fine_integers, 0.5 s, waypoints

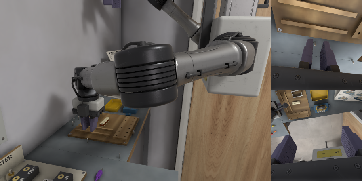R 500 31 487, 0 0 -100, 0 -100 0, 94. L 489 318 58, 0 0 -100, -100 1 0, 18. Base. Camera 211 849 381, 20 -93 -31, -97 -22 3
49991,3082,48704,-31403,6,1,9400,48854,31756,5804,22100,-22316,38,1812,0,0,0

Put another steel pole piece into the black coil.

49999,3033,48716,-31414,5,-2,9400,49013,32404,4304,22115,-22338,10,1812,-4,5,-1
